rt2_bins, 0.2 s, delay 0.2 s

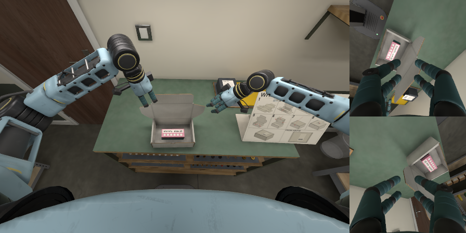R 493 -185 1076, 17 48 -86, -77 61 19, 27, tips 18 -22 131, 19 22 131, -19 22 131, -19 -22 131. L 465 109 1162, 15 -10 -98, 88 47 8, 27, tips 18 22 131, 19 -22 131, -19 -21 131, -19 22 131. Base. Head 0 58. Camera 123 0 1574, 53 0 -85, 0 -100 0

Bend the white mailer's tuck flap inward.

0 133 132 124 137 112 170 192 128 128 128 128 128 128 128 128 128 128 128 128 140 109 129 136 136 99 192 128 128 128 128 128 128 128 128 128 128 128 128 128 128 128 128 128
